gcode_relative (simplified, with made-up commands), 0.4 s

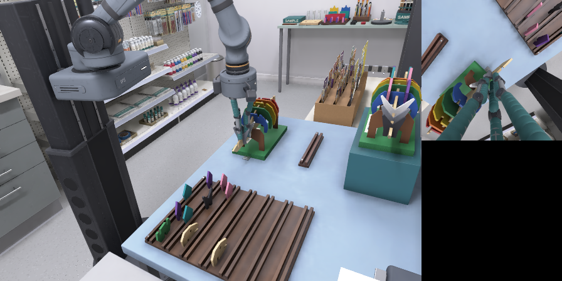R 511 12 908, 1 4 -100, -24 -97 -4, 11. Base. Camera 696 -759 1342, -31 81 -49, 95 30 -9

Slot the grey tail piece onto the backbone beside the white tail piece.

G91 G1 X-0.4 Y1.1 Z4.7 A-1.9 B0.5 C-0.2 S0.4
